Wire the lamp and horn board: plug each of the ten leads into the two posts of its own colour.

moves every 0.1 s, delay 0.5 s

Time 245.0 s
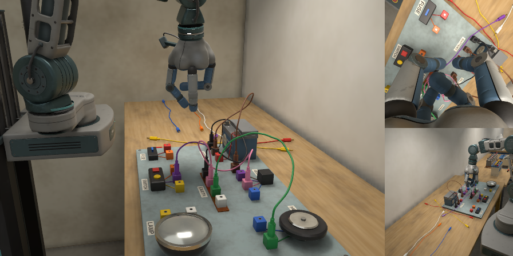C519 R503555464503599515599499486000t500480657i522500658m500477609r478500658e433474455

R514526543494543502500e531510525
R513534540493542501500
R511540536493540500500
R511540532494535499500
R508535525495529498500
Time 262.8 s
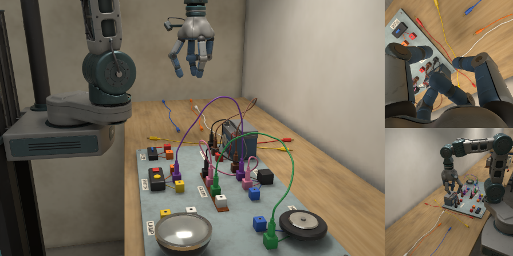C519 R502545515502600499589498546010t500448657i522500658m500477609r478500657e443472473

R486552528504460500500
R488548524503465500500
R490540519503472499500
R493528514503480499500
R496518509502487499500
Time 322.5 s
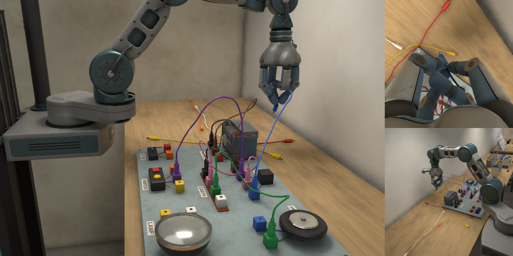C519 R560555483505600497528496404000t500480657i510500657m500477609r490500657e483483479

R468501446499471502500
R467500446499471502500
R468499447499470502500
R470500446499470502500
R472500444499470501500
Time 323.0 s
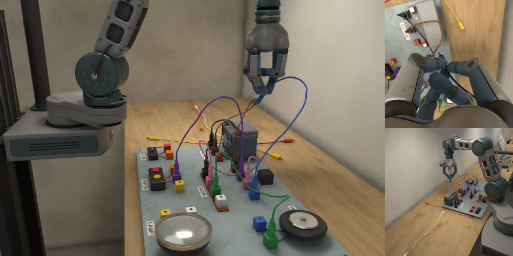C519 R544547456504600500577497436000t500480657i510500657m500477609r490500657e469479464

R481500442497470498500
R493501442496471494500
R504504446499474488500
R512506453504477483500
R514511459507481480500
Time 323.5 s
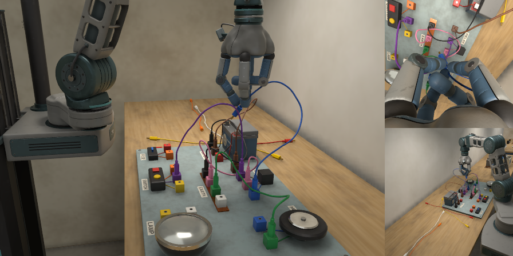C519 R527547427502600500599498486000t500480657i510500657m500477609r490500657e458478451

R514517465509485478500
R511522472511489479500
R507525478512493481500
R505529486510497486500
R504531494507499492500
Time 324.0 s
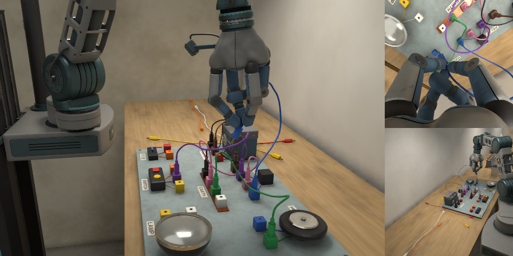C519 R527549399521598504592479533000t500480657i510500657m500477609r490500657e455484432

R503532499
R501532500501500499500
R500526500
R500519500
R500510500
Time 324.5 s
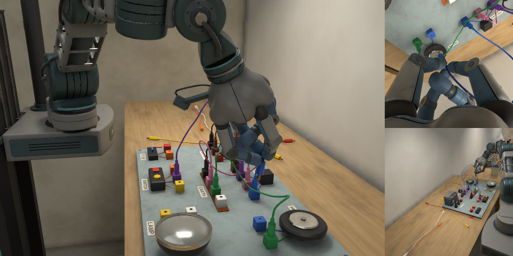C519 R532562387547585524575447539000t500480657i510500657m500477609r490500657e454498414

hold
hold
R500500501
hold
hold
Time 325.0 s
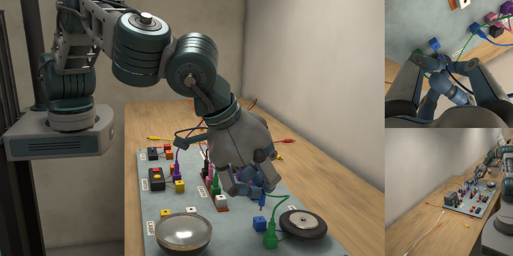C519 R533575387549583526574445538000t500480657i510500657m500477609r490500657e454500413

hold
hold
hold
hold
hold
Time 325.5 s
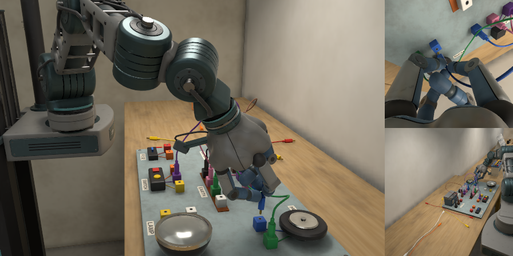C519 R533576387548584526574445538000t500480657i510500657m500477609r490500657e454500413

R500503500e497504497
R501506501e498504498
R500507500
R501506501
R500506501
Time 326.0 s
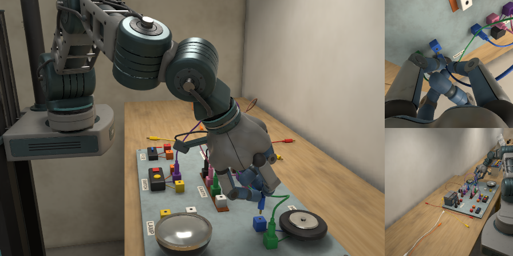C519 R533576387549584526574445538000t500480657i510500657m500477609r490500657e454500413

R499505500
hold
R500502500
hold
hold
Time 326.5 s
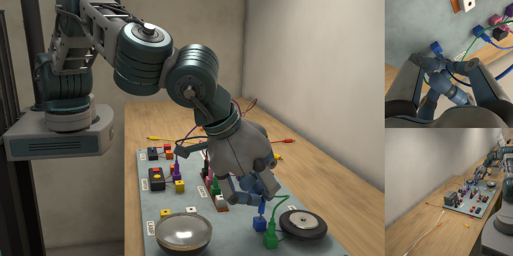C519 R533579387549584526574445538000t500480657i510500657m500477609r490500657e454501412

R499501499502500498500
R498502498503500497500
R498506497503500498500
R499510499
R500513500r503500499
R500514500500500500500i497500499r505500499
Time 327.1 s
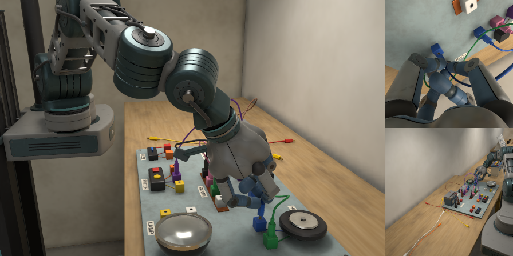C519 R533579387549583526574445538000t500480657i510500657m500477609r490500657e454502412

R500516500i495500499r506500499
R501515500i493500498r508500498
R500512500i489500496r511500496
Ri486500493r511500494
R500509501t500500501i483500491r512500492
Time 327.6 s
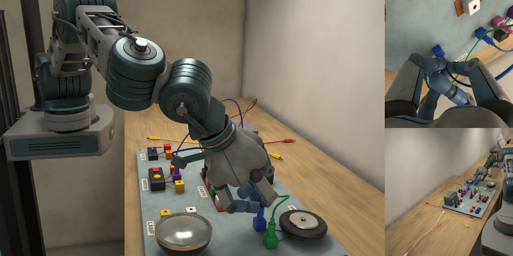C519 R532582386551581528572441537000t500480657i510500657m500477609r491500657e453504409

hold
Ri509500500r491500500
R500509500t500501499r491500500
Rt500501498i509500500r491500500
Ri509500499r491500499
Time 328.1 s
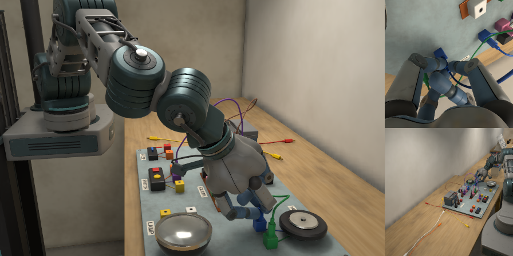C519 R532584386552581528571441537000t500480658i510500658m500477609r491500657e454505409

Rt500500498i506500500r491500501
Rt500499500i503500501r495500502
Rt500499501i500500501
Rt500499503i498500501r497500503
Rt500500501
Rt500500501r498500501
